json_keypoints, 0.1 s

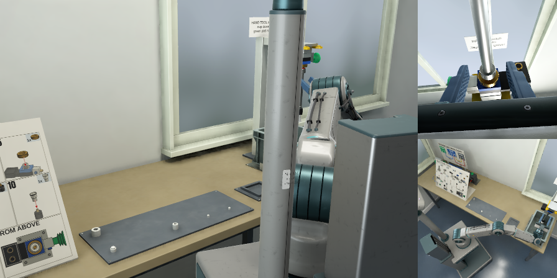R 739 -379 352, 80 32 51, -36 93 -1, 50. Base. Camera -665 464 610, 91 -30 -29, -31 -95 1
{"arm": {"points": [642.8, -416.6, 290.9, 751.7, -411.3, 352.0, 726.3, -346.1, 351.5]}, "base": [0.0, 0.0, 0.000]}

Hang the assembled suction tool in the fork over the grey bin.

{"arm": {"points": [601.8, -433.1, 288.6, 710.6, -427.6, 349.9, 685.1, -362.4, 349.3]}, "base": [0.0, 0.0, -0.001]}
